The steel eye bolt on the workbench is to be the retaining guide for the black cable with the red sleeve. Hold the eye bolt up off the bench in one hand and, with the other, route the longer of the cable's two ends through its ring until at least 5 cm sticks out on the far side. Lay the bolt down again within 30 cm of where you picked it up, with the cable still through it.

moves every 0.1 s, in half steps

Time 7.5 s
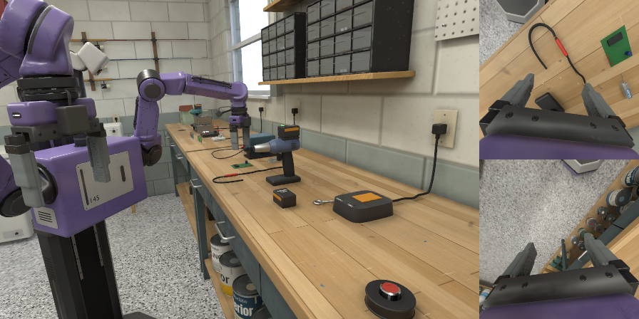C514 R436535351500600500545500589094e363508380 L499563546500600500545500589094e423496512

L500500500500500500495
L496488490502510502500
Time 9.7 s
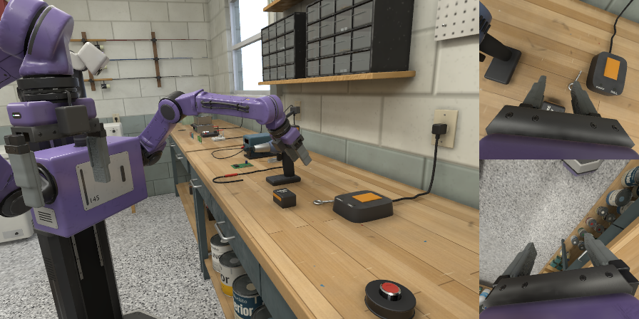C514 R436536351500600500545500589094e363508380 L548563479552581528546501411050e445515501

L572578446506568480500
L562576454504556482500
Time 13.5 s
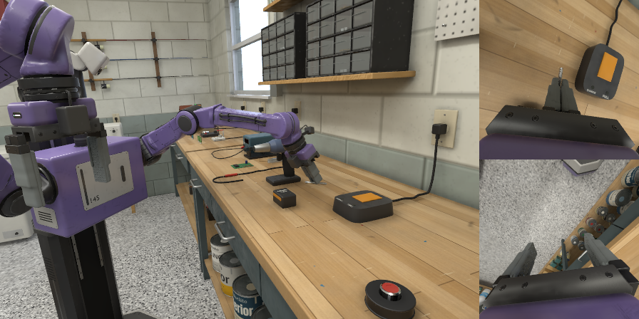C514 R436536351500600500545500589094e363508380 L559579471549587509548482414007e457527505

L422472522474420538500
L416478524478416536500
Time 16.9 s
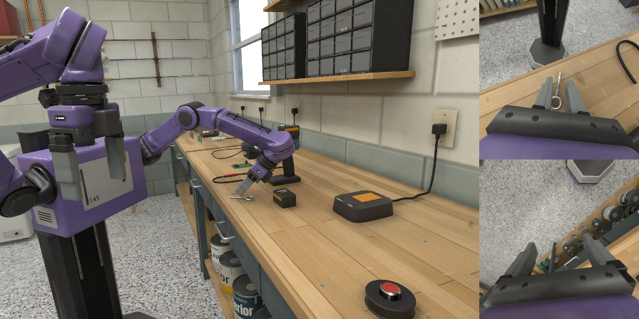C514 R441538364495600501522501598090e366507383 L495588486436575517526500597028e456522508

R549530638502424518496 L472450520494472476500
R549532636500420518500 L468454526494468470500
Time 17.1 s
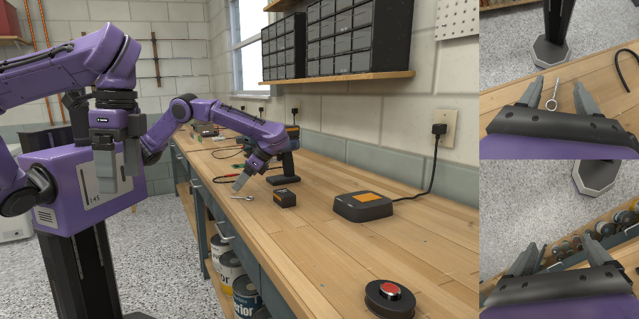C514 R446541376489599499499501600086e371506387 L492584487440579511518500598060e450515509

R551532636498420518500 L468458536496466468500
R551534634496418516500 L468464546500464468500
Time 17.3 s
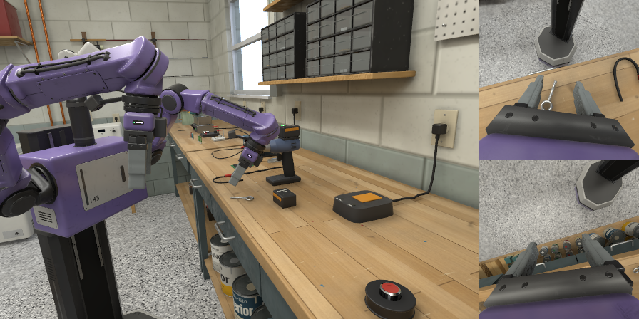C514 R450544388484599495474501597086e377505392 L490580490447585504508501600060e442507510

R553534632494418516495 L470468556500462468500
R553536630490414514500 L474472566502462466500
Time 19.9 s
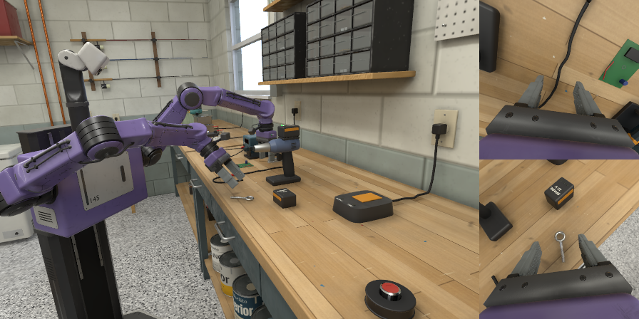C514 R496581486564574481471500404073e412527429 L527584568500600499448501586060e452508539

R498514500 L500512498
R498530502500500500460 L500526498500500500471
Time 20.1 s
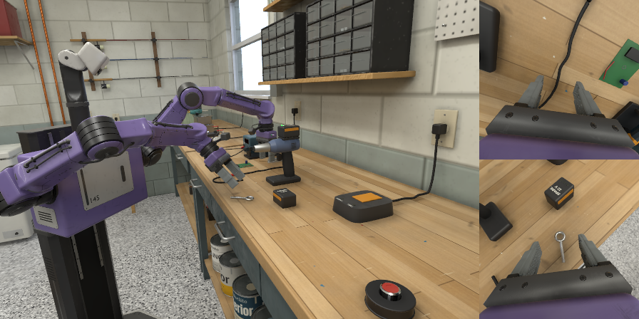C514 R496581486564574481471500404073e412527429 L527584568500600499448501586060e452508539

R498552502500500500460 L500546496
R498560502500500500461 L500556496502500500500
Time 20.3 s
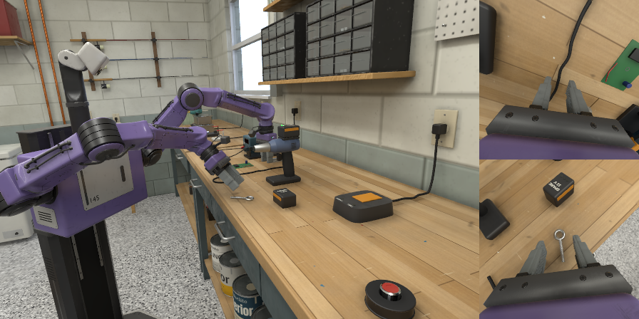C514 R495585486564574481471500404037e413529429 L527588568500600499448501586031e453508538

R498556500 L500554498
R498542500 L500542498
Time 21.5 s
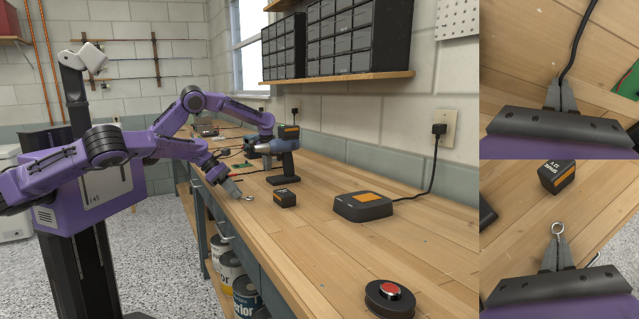C514 R495594486564574481471500404006e414533429 L527597568500600500448500586007e455511538

hold
R502492498502498500500 L500500500
R502476496504498500500 L500494502502500498500
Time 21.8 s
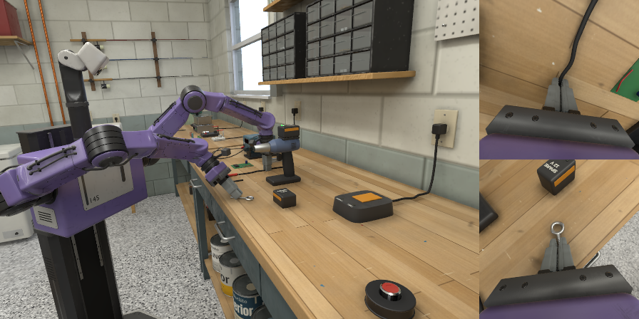C514 R495594486564574481471500404006e414533429 L527597568500600500448500586007e455511538

R502456490512496496500 L498486504504510494500
R500438480524492492500 L494474506506526488500e476476490
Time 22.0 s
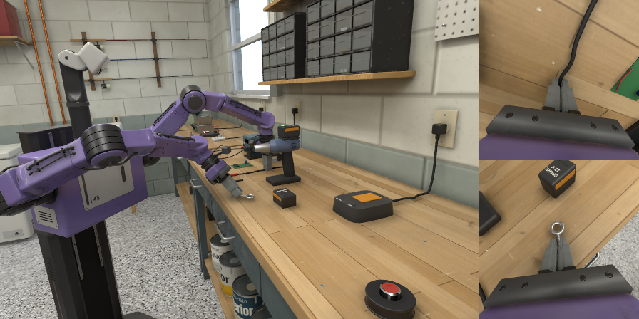C514 R496591486564575483472502404006e414532427 L527596568501600501449500586007e454510537

R498432470536490490500 L488468508506542486500
R500432458540488490500 L482464508506556484500
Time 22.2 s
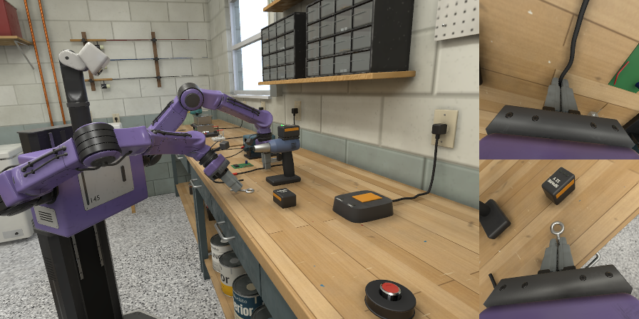C514 R496585483567574492476512404006e412530419 L527593569506600503459500591007e452507537

R502440452542488490500 L476466508504564484500
R506446446542488492500 L470470508504568484500
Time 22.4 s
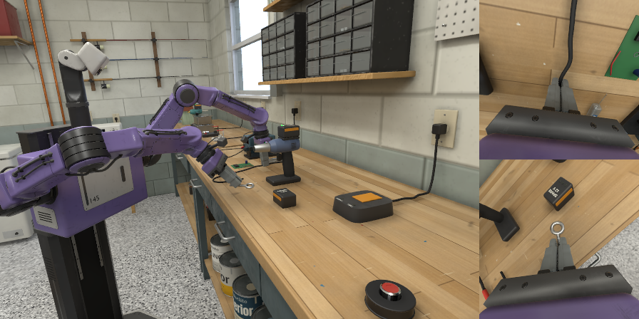C514 R496580479569572504479525405006e410531408 L525590569511599502477500597007e447503538

R506454444542488492500 L462472506502570486500
R506458440540488494500 L454474502500570488500e434460544
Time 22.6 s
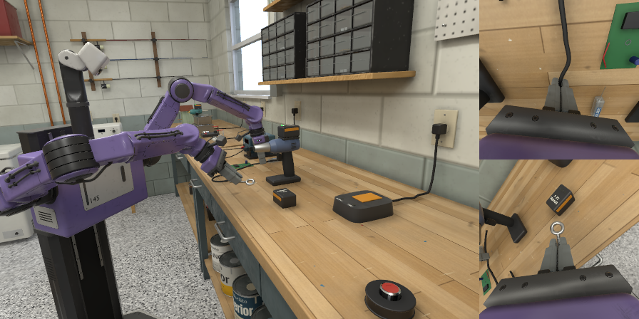C514 R496575475570569516483538409006e408534398 L522588570516599500498500600007e441500542

R506464438538488494500 L448478498498570490500e438466532
R506470440538488494500 L444480494498570490500e446472512
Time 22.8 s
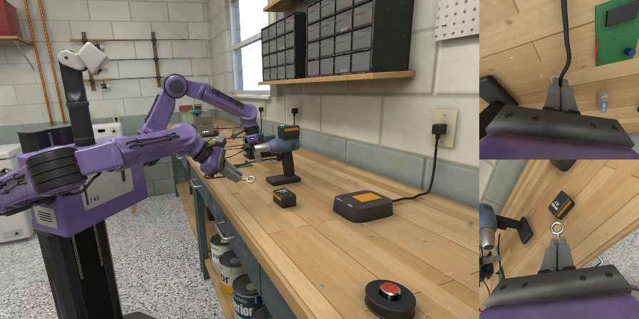C514 R497572469571565526488548413006e405538390 L517586570519598496519500598007e436496545

R506476444536488494500 L442484488498570492500e452478494
R508480446536488496500 L438486480498572494500e458480484
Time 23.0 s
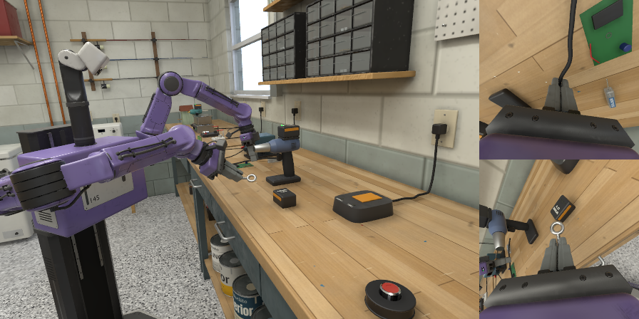C514 R497570464571561536492558419006e401544383 L512584569521597491539500592007e431494545

R508482446536490498500 L434490472498572496500e462484476
R508484450536490498500 L432492462496572498500e466486466
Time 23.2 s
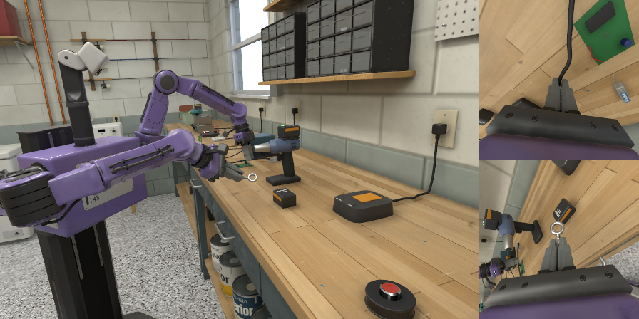C514 R498568460570556545495566425006e398549379 L507583567520597486558499581007e427492543

R508486454536490498500 L432492448496570498500e468488454
R510488458536490498500 L434494430498570500500e472492440
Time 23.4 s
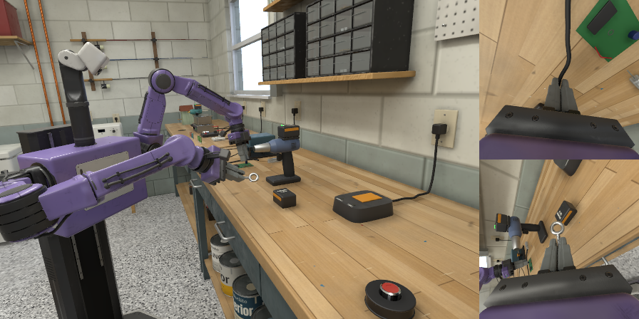C514 R499567456569550553497574433006e396554375 L501583563517597481574500567007e424491540

R510492464534490498500 L440496410498566500500e474496422
R508494470532492498500 L448498392498560500500e474504406
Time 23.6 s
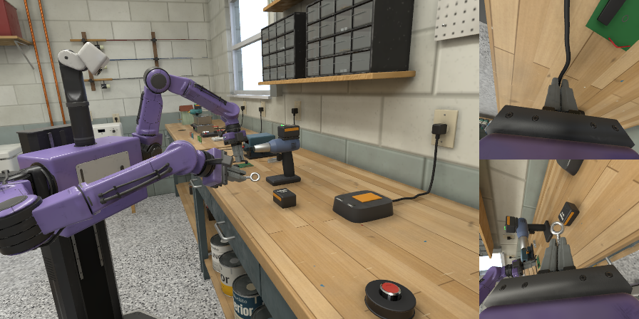C514 R500566452567544560499581441006e394559373 L495582556514597478586499551007e422491533

R508496478530492498500 L459498380498550500500e468506414
R508498484528492500500 L467500372500540502500e460504430
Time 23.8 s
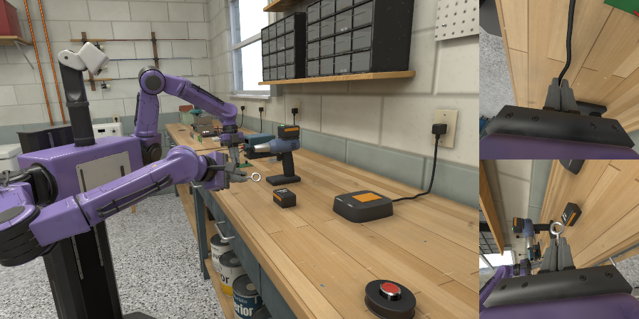C514 R500565450566538565501586449006e393563373 L491582546510596476593499536007e419491525

R506500490526492500500 L477500370500528502500e458504446
R506500496524492502500 L487500368500518502500e462504460
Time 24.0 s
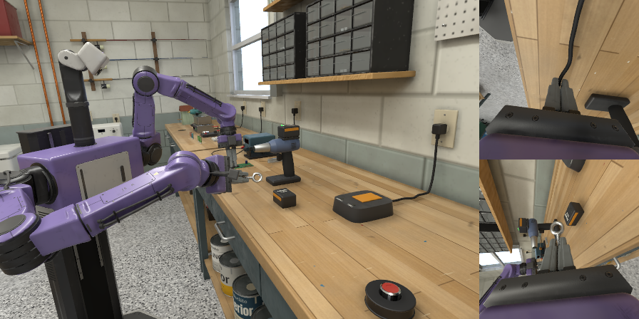C514 R501565449564533570502590456006e393568373 L489582534507597475596500527007e415492520

R504502500520494502500 L497500368e472506464
R506502504514496500500 L509500368498502502500
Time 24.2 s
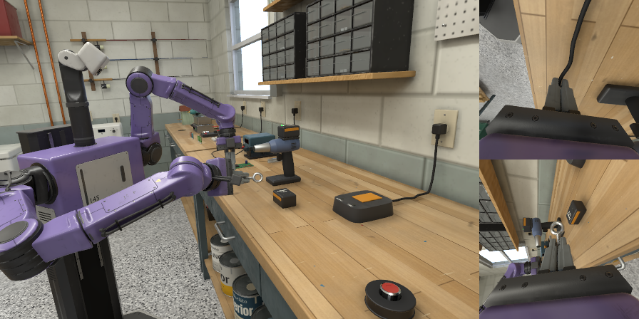C514 R501565448562528573502593462006e394571374 L488582523506597475597500523007e412492516

R504502504508498500500 L521500370500496504500e502506482
R502500504 L531500370500490506500e520504496
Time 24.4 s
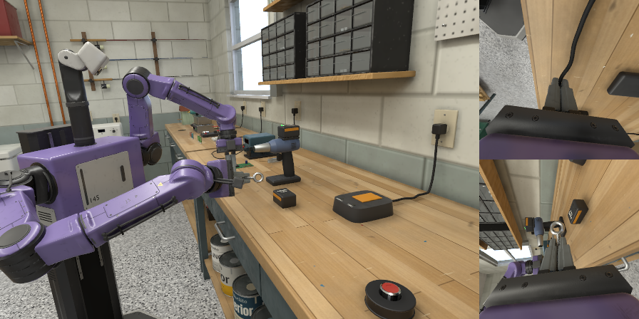C514 R502566449562526574503594465006e394572374 L489582512505597476597501524007e412493513

R502500502502500500500 L545500376500484508500e538506504
L559498382500476508500e556514498
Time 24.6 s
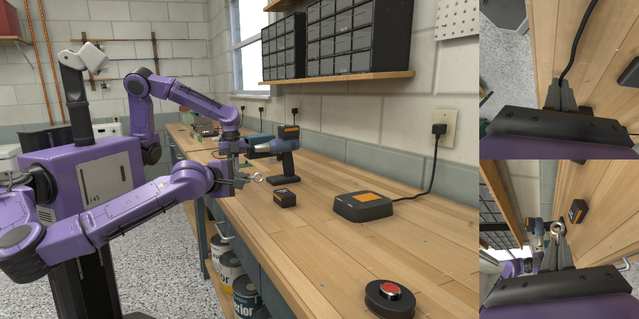C514 R502566449562526575502594466006e394573374 L492582504504597476597502526007e415493514

L568500402500472508500e570518500
L574498426500472508500e572522496
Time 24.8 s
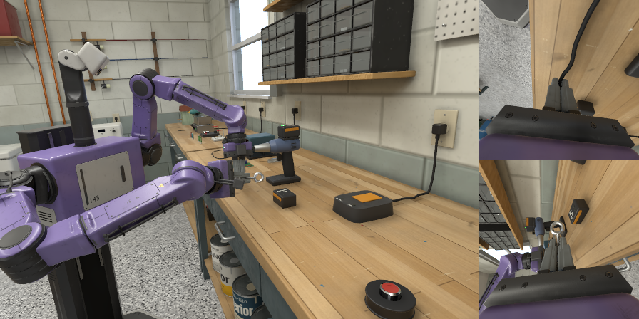C514 R502566449562525575503594466006e394573375 L497582494503597477594505533007e420495513

L564500456500478506500e562522496
L546498478500486506500
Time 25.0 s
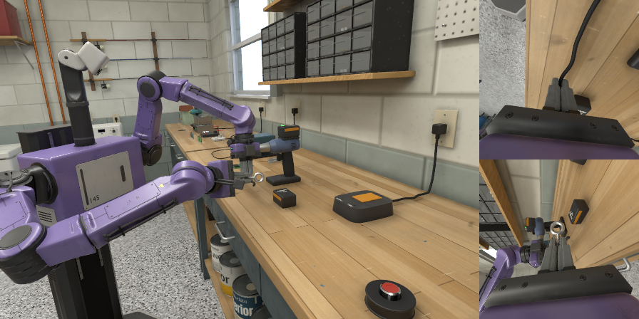C514 R502566449562525575503594466006e394573375 L504582487502597478591508541007e426497513

L526500492500492504500
hold
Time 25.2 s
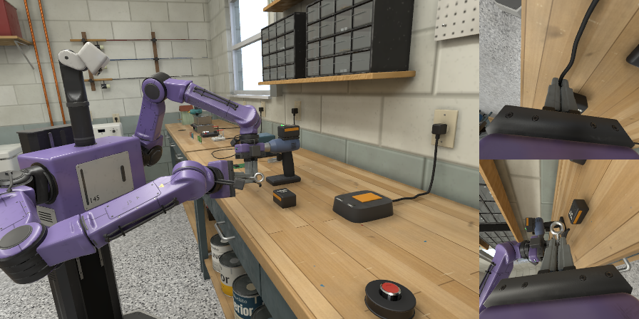C514 R502566449562525575502594466006e394573375 L507582486501597478589509544007e429498513

hold
hold
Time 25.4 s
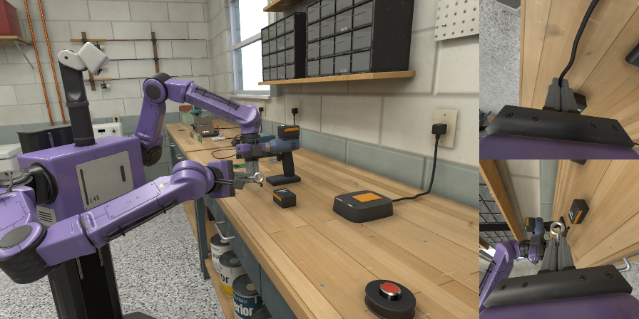C514 R502566449562525575503594466006e394573375 L508582486501597478589509544007e430499513

R500510500
R502520500
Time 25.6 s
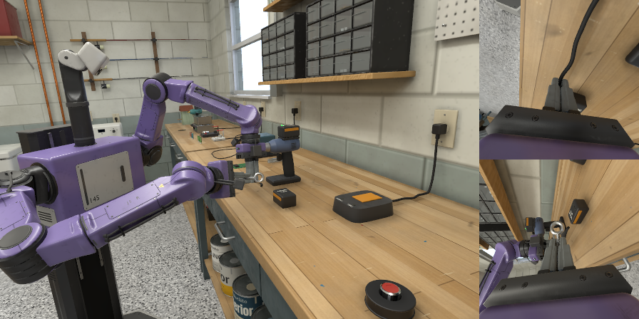C514 R502567449562525575503594466006e394573375 L508582486501597478589509544007e430498513

R504534500
R504540502
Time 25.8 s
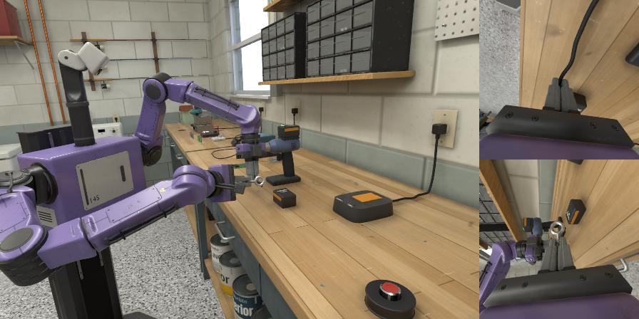C514 R503569449562525575503594466006e394574375 L508582486501597478589509544007e430499513

R504534510
R504520516
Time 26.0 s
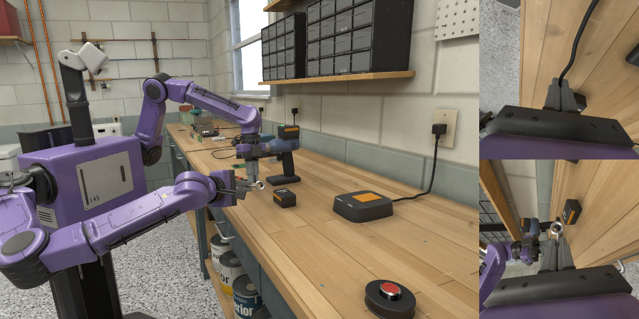C514 R503572449562525575503594466006e394576375 L508582486501597478589509544007e430499513

R504508518 L500498496
R504504516 L502496490
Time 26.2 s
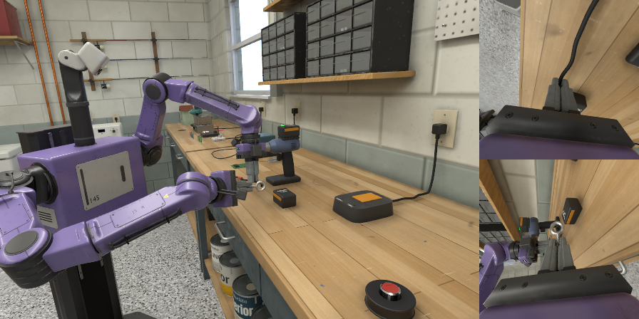C514 R503573452562525575503594466006e395577376 L508582486501597478589509544007e430499513

R506504512 L502496486
R506504512 L502496482
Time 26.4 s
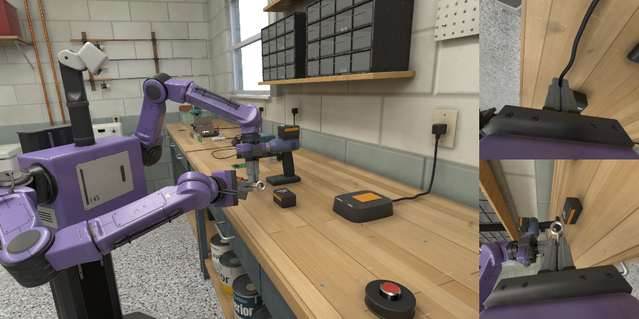C514 R504574453562525575503594466006e395577377 L508582485501597478589509545007e430499512

R508504516 L502496478500500498500
R508504522 L502494474
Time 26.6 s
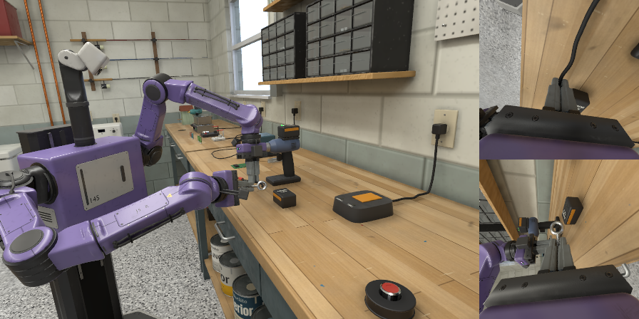C514 R505574454562525575503594466006e396577377 L508581483502597478589509544007e430499512

R506504528 L504492468
R504506532 L504490462
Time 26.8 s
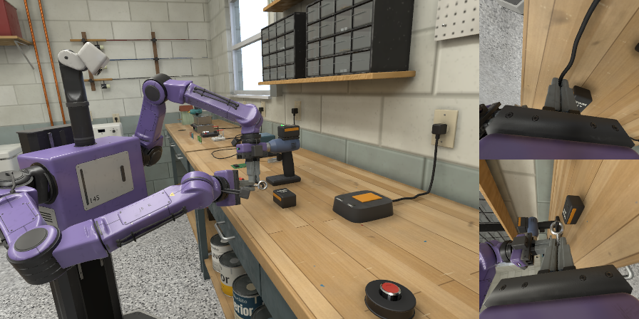C514 R505574456562525575503594466006e397577378 L508581481502597478589508545007e430500511

R500506534 L504490460
R496506530 L504492462
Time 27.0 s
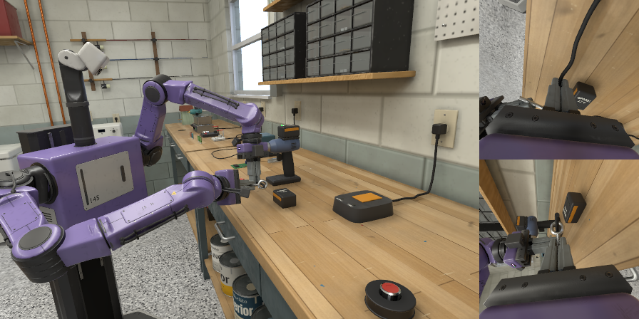C514 R505575460562525575502594466006e398577380 L509580476502598478589508544007e431500509

R494504522 L502494470e510504502
R494502516 L502496480e510502508
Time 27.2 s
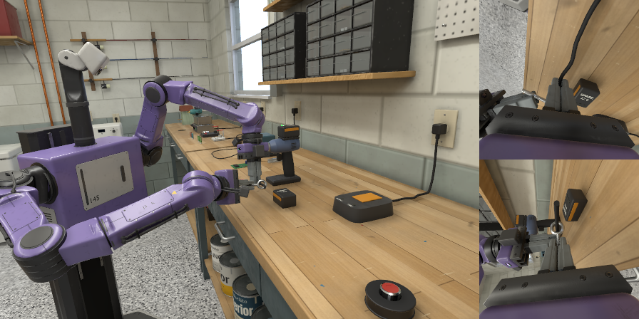C514 R505576461562525575503594466006e399576380 L509580473502598478589508545007e431501509

L502496490
hold
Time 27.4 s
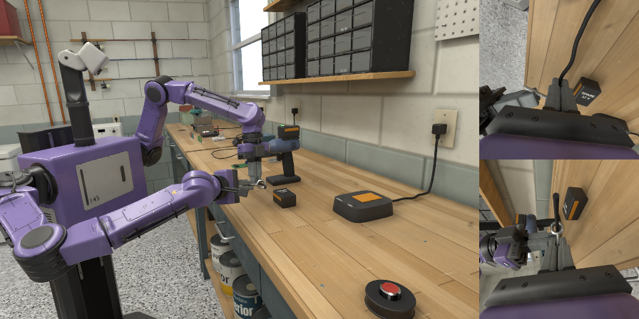C514 R504576462562525575502594466006e399576380 L509579473502597478589508545007e432501510

hold
hold
R502502502494494498500 L500504502500498500500
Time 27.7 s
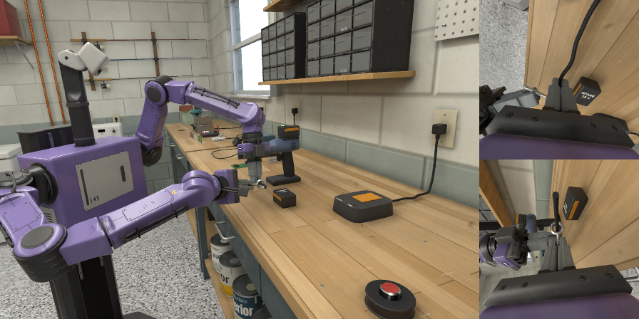C514 R504576462562525575503594466006e399576380 L509579473502597478589508544007e432501510

R506508506488488496500 L502508508502498500500
R510514508480480492500 L506514512502496500500
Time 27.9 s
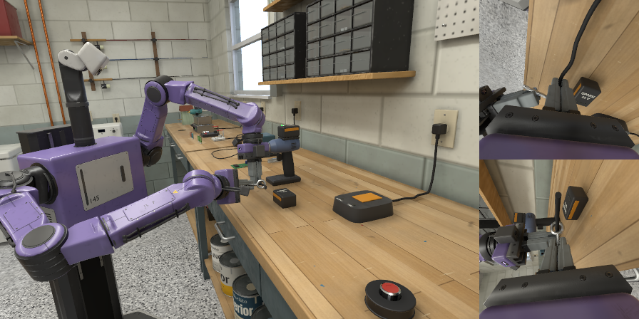C514 R505576463560527576505593463006e400576381 L510580473502597478589508545007e432501510

R512520508474476490500 L508516516504496500500
R512520508472474488500 L508520516504496500500
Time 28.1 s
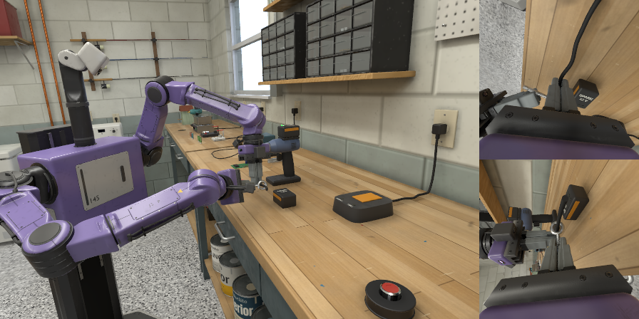C514 R506578463555531578510590457006e402576383 L510581474502598479588508546007e433501510

R512522508470474488500 L506520516506496500500
R512522508472474488500 L506522516504494500500
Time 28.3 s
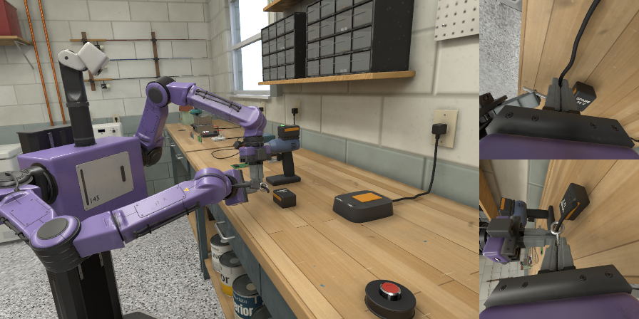C514 R507580464550536579517585451006e404574386 L511583476502598480588507547007e433502509

R512522508470474488500 L506522514504494500500
R512522506470472488500 L506522512504494500500
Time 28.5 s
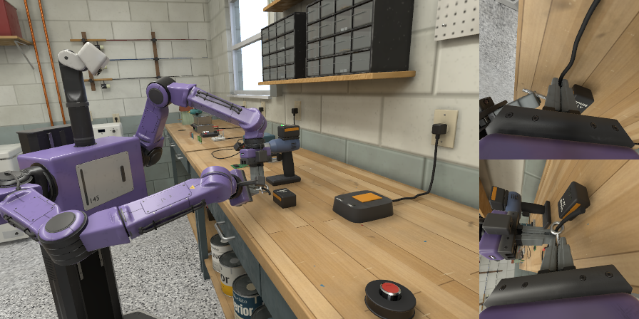C514 R508581465546539579522581447006e407572389 L511584477503598481587507549007e434502509

R512522504470472488500 L506522512504496500500
R510524504470472488500 L504524510504496500500
